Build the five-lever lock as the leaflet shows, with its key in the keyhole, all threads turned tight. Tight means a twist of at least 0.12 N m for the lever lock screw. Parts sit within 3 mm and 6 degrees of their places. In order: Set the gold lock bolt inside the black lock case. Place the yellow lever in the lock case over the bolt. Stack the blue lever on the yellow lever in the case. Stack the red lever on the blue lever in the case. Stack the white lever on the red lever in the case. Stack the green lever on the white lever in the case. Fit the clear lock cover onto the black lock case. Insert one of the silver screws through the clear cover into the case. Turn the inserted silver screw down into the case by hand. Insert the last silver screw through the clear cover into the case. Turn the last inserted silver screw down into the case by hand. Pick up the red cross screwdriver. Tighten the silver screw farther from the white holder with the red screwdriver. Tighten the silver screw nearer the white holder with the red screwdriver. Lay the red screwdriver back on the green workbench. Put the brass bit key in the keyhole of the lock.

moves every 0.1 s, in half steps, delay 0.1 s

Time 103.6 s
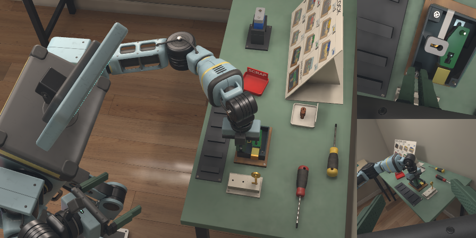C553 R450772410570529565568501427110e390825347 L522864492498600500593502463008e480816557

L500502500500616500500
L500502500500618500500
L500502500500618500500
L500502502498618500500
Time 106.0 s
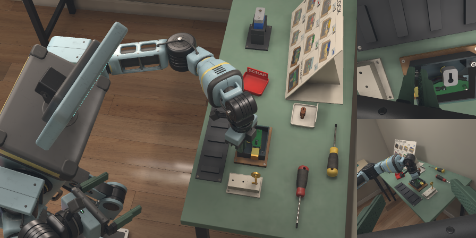C553 R450772410570530565568501427110e389824347 L522864492499600500566501575009e481817557

L502498502502392500500
L500498502500384500500
L498502500500386500500
L500500500500384500500
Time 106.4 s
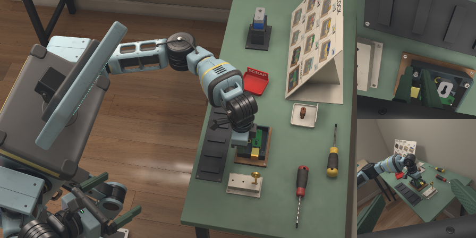C553 R450772410570530565568501427110e389824347 L522864493499600500499500600015e480816557

L500500500500384500500
L500500500500384500500
L500500500500384500500
L502500500500384500500
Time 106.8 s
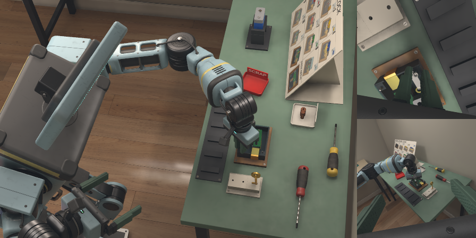C553 R450772410570530565568501427110e389824347 L522864493499600500424499565015e480817557

L500500500500386500500e502494498
L500500500500386500500
L500498500500384500500
L500500500500384502500
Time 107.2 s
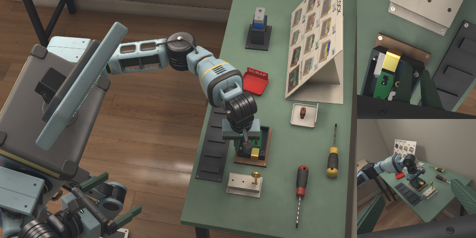C553 R450772410570529565568501427110e389824347 L522864492499600500401499486015e480816557

L500500500500384502500
L500500500502384500500
L500500500502384500500
L500500498500384500500
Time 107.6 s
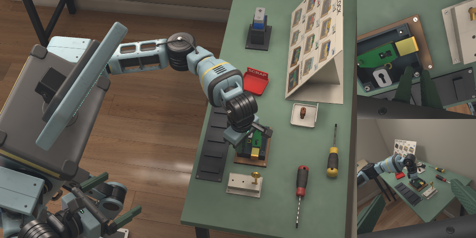C553 R450772410570529565568501427110e389824347 L522864493499600501446500416015e480816557

L500502500500384500500
L500500500500386500500e502494498
L500500500500386500500
L500500500500384500500
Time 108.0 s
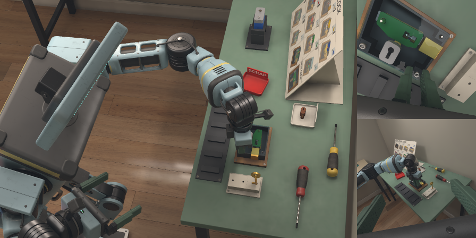C553 R450772410570530565568501427110e389825347 L522864492499600500517500401015e480816557

L500500500502390500500
L500500500502426500500
L500500500500470500500
hold
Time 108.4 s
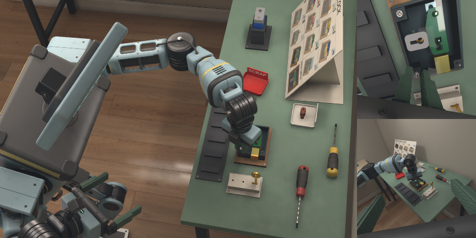C553 R450772410570530565568501427110e389825347 L522864492499600501578501438015e481816557

hold
L500500500500454500500
L500500500500406500500
L500500500500386502500
